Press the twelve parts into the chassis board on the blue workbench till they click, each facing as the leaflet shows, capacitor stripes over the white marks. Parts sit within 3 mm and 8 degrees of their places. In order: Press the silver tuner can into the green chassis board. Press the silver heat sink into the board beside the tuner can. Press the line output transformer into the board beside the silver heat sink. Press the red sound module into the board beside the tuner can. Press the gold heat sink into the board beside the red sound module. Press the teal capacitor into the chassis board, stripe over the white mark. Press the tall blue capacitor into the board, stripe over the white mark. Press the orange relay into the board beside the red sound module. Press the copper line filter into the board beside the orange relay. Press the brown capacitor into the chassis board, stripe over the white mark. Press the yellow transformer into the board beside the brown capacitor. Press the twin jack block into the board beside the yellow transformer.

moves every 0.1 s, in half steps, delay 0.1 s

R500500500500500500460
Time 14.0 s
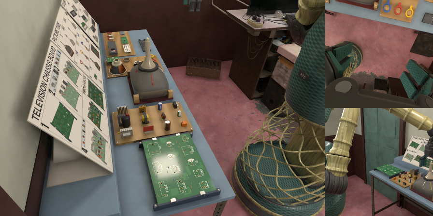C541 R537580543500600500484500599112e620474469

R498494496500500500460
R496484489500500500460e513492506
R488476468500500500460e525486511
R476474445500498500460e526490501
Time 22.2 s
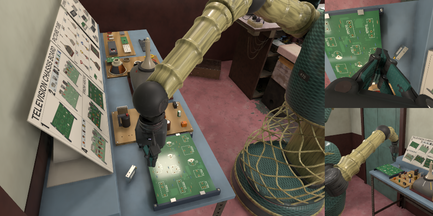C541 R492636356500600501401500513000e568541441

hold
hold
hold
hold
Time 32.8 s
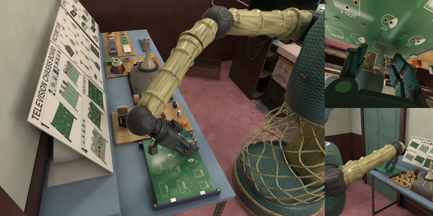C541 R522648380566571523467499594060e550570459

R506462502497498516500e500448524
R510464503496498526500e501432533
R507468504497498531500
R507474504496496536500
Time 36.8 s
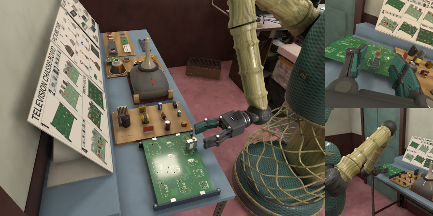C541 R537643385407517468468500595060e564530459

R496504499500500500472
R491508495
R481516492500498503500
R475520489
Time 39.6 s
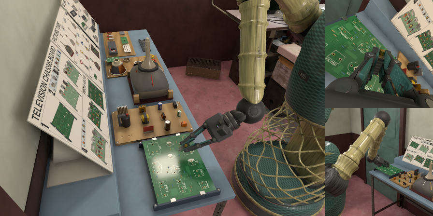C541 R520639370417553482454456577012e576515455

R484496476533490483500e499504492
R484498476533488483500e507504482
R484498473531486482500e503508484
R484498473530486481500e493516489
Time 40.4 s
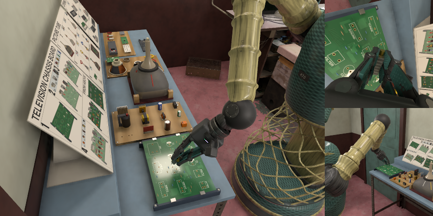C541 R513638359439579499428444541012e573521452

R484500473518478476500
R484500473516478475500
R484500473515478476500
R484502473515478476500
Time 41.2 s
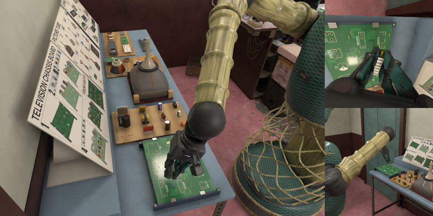C541 R506639347472596508404471502012e562544449

R484506473511476475500
R484510473509478477500
R485514477510480479500
R489518482509484484500
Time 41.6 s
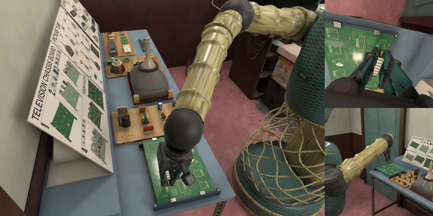C541 R502640342489599512402491483012e562560440

R495518490505492491500
R498516496
R500510500
hold
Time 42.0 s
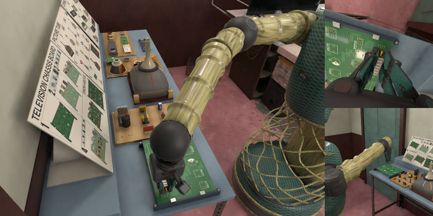C541 R501644339497599515403500476012e565569432

R500502500
hold
hold
hold
R500502500
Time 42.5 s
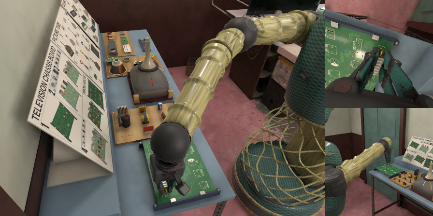C541 R501645339496599515403500476012e565570432

R499506502502500501500
R500508500
R501508498
R502508501
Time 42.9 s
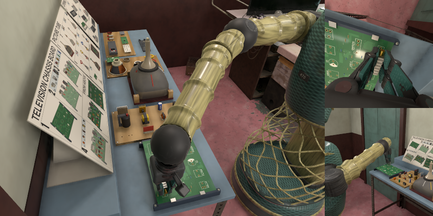C541 R500646339496599516403500476012e565570431

R502508501
R500510500
R500514500
R500518500
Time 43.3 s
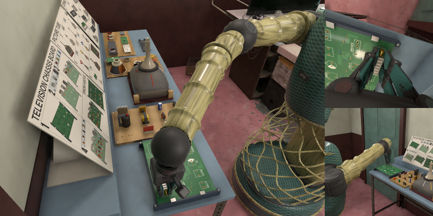C541 R501649339496599516403500476012e565571431

R500520500
R500526500
R500528500
R500528500
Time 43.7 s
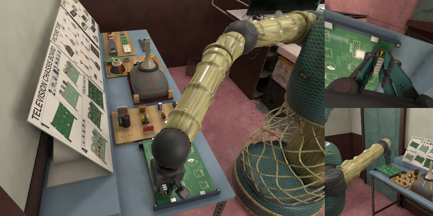C541 R500649339495599516403499476012e565572430

R500526500
R500516500
R500506500
R500500500
R500498500
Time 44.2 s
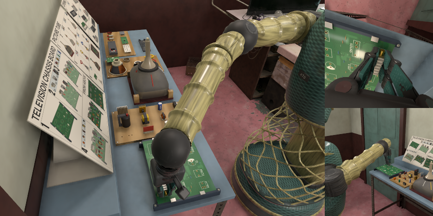C541 R500649339495599516403499476012e565572431

hold
hold
R500496500
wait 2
R500500500
R500504500501500498514
hold
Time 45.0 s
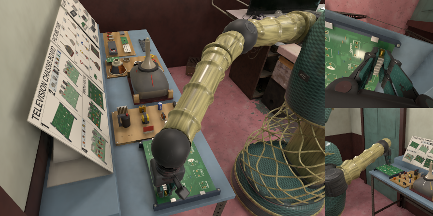C541 R500649339495599516403499476012e565571431

hold
hold
hold
R500488500e498498506
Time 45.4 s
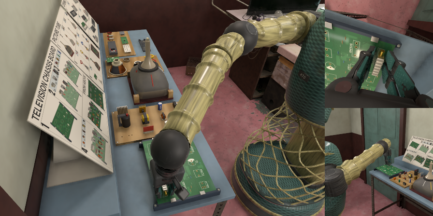C541 R500650339496599517403500476026e566572430

R500474500e498490509
R502456501
R502444501500500500503
R497448510499504502500
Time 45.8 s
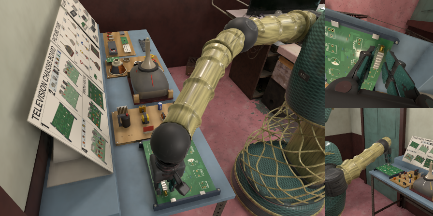C541 R500643340496599516403500476027e565570431

R489458522499510502500
R477470549496524502500
R465478572495536503500e462466578
R455482596495544503500
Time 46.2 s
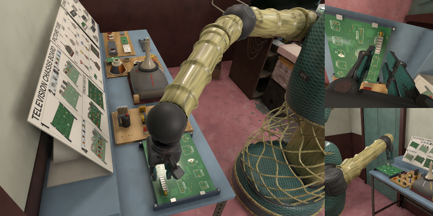C541 R497635347496599515401498489029e563561437

R450486605493550505500
R450490607493552505500
R450494607492552503500e468474599
R448496608493552502500e474482596
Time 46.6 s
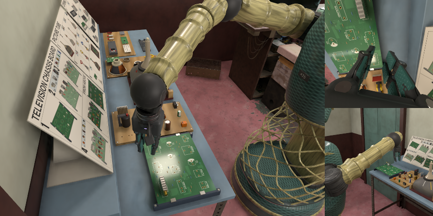C541 R487632369497599511403494525029e555553458

R449498609493552502500e477484591
R450500607495552503500e483484585
R450500607496552502500e488488579
R449504606494552500500e490492576
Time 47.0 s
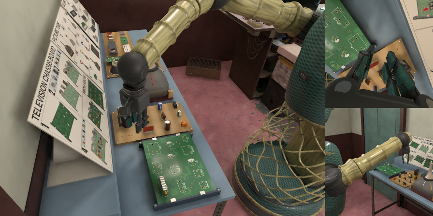C541 R476632393498600507421494561029e550549479

R449508606494552500500e492498574
R450510605494550500500e493500570
R451512600494548500500e494504566
R457516590496544499500e494508556
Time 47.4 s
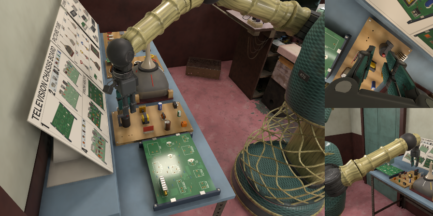C541 R465634416499600502450497587029e548548495

R465520575496538499500e493512542
R474524552497526500500e495514530
R486530532500516500500
R494526516
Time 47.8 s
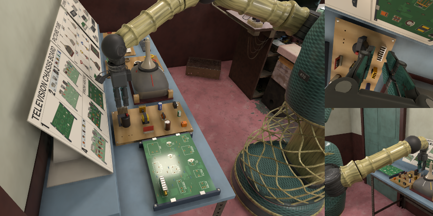C541 R458639431500600500473501596029e547550505

R499518504
R501508498
R501504498
hold
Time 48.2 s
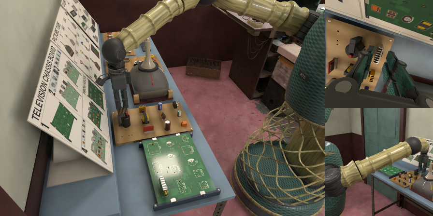C541 R457643432500600500475500597029e546552506

R501500498
hold
hold
hold
hold
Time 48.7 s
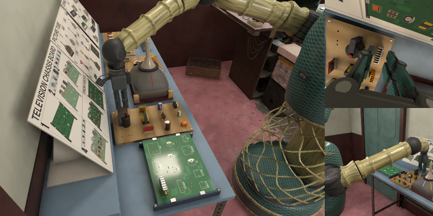C541 R457643432500600500475500597029e546552505

R499506502500502500500
R500514503
R500522503500502500500
R502528501
R500530500
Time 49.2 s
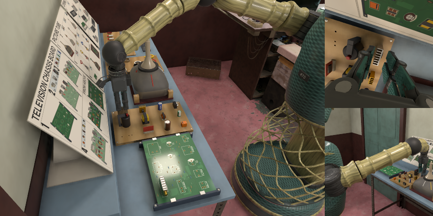C541 R457646432500600500476500597029e546553505

R500530500
R500522500
R501512498e497512503
R501504498
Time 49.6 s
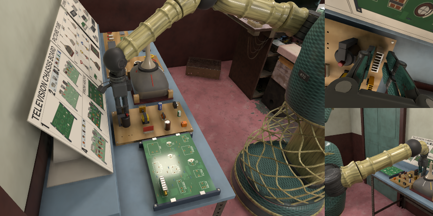C541 R457652433500600500476500597029e545556505

R500502500500500500471
hold
hold
hold
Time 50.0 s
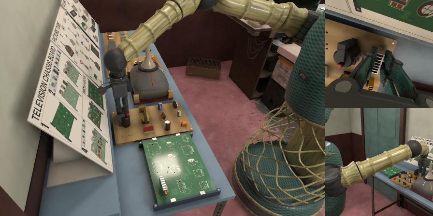C541 R457652432500600500476500597018e545557505

R500498500
R500488500
R500472500
R502446501
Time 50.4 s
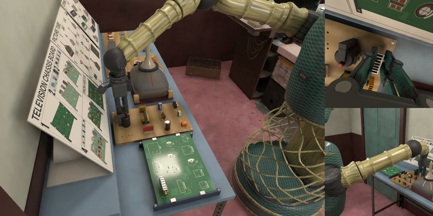C541 R457651432500600500476500597018e545557505

R503428500
R504430495500502500500e509468502
R506442487500508500500e507476498
R517460465500522500500
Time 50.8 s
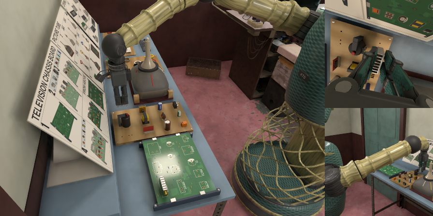C541 R458637432500600500478500597018e547550506

R535472438501538498500
R548480412501554498500
R556488398500564500500e513470435
R559496390500568500500e517474431
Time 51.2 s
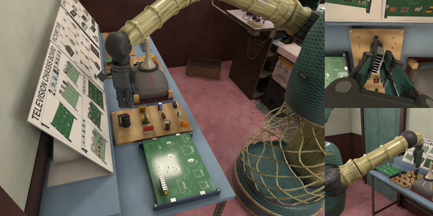C541 R466631417500600500510500599018e549543498

R561500392500568500500e518478421
R561504392500570500500e520482418
R559508390500570500500e523486414
R561514392500570500500e524492410
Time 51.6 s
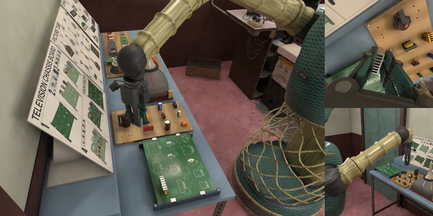C541 R479632393500600500559500581018e553538481

R558520395500568500500e527498410
R554526399500564500500e526508414
R550530411500556500500
R539536433499544502500
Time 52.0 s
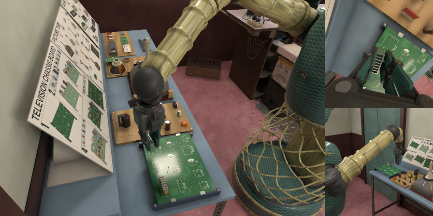C541 R491637370500600501590499543018e559538461

R527538452499532502500
R514532475498516499500
R505522491498506499500
R500512500
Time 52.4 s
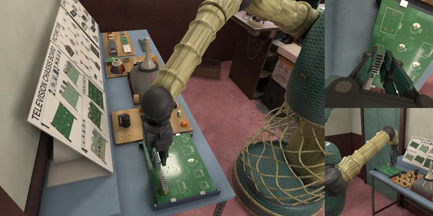C541 R496644361501600500597499525018e562542451

hold
hold
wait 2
R497502500500500503500
R494504500
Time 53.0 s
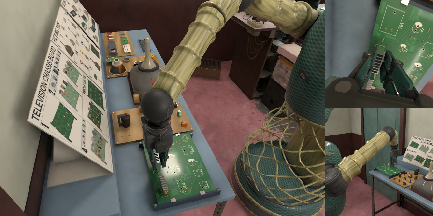C541 R496645361500600500597500524018e562542450

R497506500500500503500
R500508500
R500510500
R500516500
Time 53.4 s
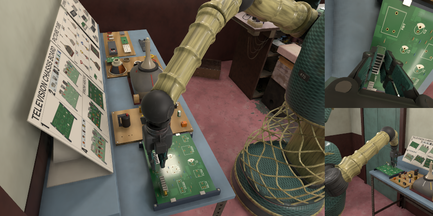C541 R495646361498600500597501524018e562542450

R500524500
R501534498e492520501
R501540498e492522501
R500542500e494520498
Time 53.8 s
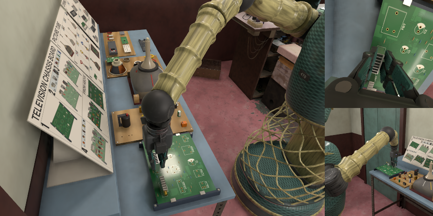C541 R495646361498600500597502524018e562543450

R500534500
R499518502
R499508502
R499496502
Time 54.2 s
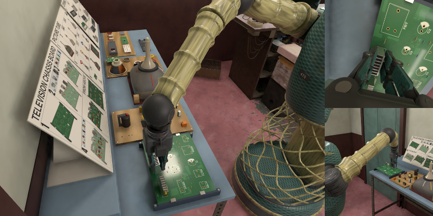C541 R495649361498600500597502524018e561545450

R499490502
R499488502
hold
hold
R499504502
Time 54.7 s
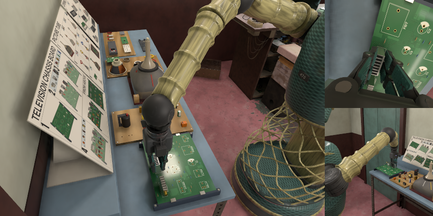C541 R495649361499600500597501524018e562544450

R499518502
R499524502
R499526502
R499516502
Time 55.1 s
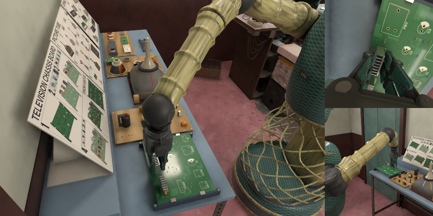C541 R495649361498600500597502524018e561545449

R499508502500500500512
R499504502
hold
hold
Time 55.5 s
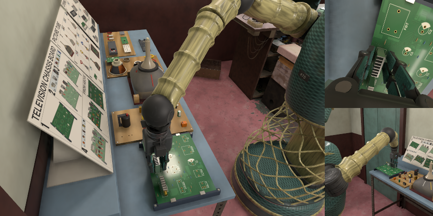C541 R495650361498600500597502524030e562544450

R503496500
R500488500
R500474500
R500452500e503480508
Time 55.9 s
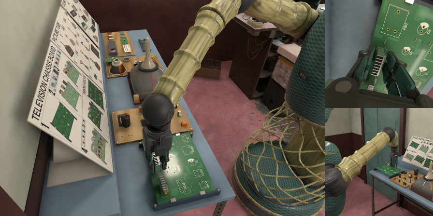C541 R495648361498600500597502524030e562544450

R500438503500498500525e505472512
R492442512500492500500e503474518
R486456525501480498500e495484527
R473468548501462498500e484492547
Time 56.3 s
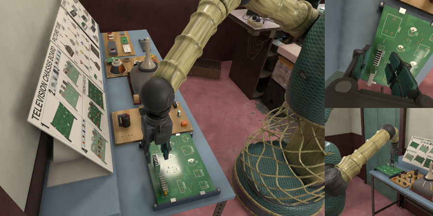C541 R494637363498600500596502529054e563538453

R459478570501444498500
R449484585500432500500
R446490591500428500500
R446494594501426498500e467518582
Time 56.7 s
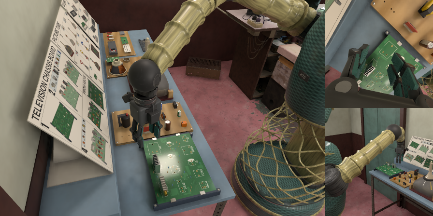C541 R485632379498600500574501567055e558537465

R448498592501426498500e469524579
R445504592500426500500e473524574
R447508589500426500500e477528570
R450510586500430500500e478530563
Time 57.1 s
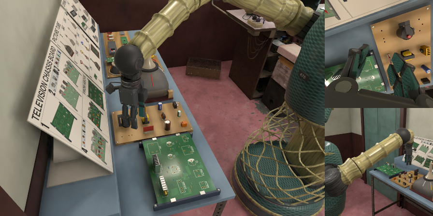C541 R473632399499600500527501596055e552541483

R454516579501436498500e483532554
R461520564500448500500
R473526548502460501500
R485522527502476501500
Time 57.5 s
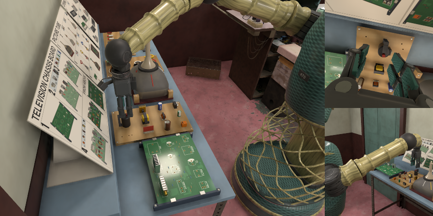C541 R464636415500600499483501599055e548548495

R494518510
R497510503500498500500
R500504500
hold
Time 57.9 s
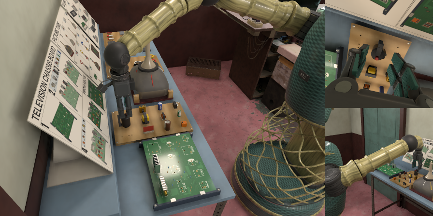C541 R462640418500600500476500597055e547550497

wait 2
R500500500
hold
R501506498
R501514498
R500524500
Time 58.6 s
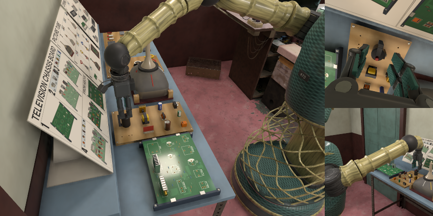C541 R462641418500600500476500597055e547551497

R500530500
R501532498e495522503
R501532498
R500526500
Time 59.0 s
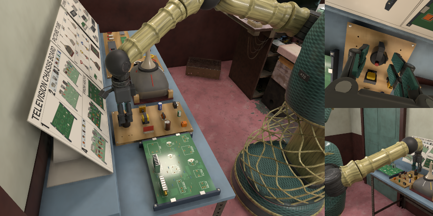C541 R462647418500600500476500597055e546554496

R500514500
hold
R502502501500500500460
R500502500500500500460
